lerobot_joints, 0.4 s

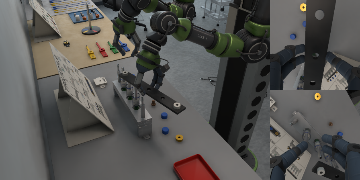R joints -27 10 113 -32 -103 -131, 488 -69 1062, -8 3 -100, -81 58 8, 26, tips 0 -22 146, 12 21 147, -12 20 146. L joints -14 1 116 -19 -82 -153, 502 153 1023, -1 1 -100, 96 27 -1, 35, tips 0 27 145, 12 -25 146, -12 -25 146. Torso joints 759. Base. Camera 812 802 1549, -30 -75 -59, -92 40 -5
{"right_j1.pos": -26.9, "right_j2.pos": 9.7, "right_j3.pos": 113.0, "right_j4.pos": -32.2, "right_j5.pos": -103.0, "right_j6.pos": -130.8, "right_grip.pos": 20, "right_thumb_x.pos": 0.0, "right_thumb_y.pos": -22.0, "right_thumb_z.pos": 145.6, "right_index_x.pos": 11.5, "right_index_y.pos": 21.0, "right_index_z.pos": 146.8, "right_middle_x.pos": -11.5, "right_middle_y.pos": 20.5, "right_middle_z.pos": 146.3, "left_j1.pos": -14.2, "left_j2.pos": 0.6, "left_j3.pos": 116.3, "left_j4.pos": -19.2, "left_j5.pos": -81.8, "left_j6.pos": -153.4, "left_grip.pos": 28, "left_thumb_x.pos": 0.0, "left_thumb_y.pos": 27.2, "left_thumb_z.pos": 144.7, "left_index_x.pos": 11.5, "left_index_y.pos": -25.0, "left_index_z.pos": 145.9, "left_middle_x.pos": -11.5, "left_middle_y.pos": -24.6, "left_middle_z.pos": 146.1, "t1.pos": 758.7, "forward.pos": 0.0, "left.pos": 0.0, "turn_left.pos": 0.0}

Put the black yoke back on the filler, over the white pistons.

{"right_j1.pos": -17.1, "right_j2.pos": -2.6, "right_j3.pos": 130.2, "right_j4.pos": -30.6, "right_j5.pos": -100.2, "right_j6.pos": -140.3, "right_grip.pos": 20, "right_thumb_x.pos": 0.0, "right_thumb_y.pos": -22.1, "right_thumb_z.pos": 145.6, "right_index_x.pos": 11.5, "right_index_y.pos": 21.2, "right_index_z.pos": 146.7, "right_middle_x.pos": -11.5, "right_middle_y.pos": 20.7, "right_middle_z.pos": 146.3, "left_j1.pos": -25.0, "left_j2.pos": 5.9, "left_j3.pos": 110.1, "left_j4.pos": -18.9, "left_j5.pos": -80.8, "left_j6.pos": -152.9, "left_grip.pos": 16, "left_thumb_x.pos": 0.0, "left_thumb_y.pos": 15.2, "left_thumb_z.pos": 141.2, "left_index_x.pos": 11.5, "left_index_y.pos": -15.8, "left_index_z.pos": 143.6, "left_middle_x.pos": -11.5, "left_middle_y.pos": -12.9, "left_middle_z.pos": 142.4, "t1.pos": 758.8, "forward.pos": 0.2, "left.pos": 0.0, "turn_left.pos": 0.0}
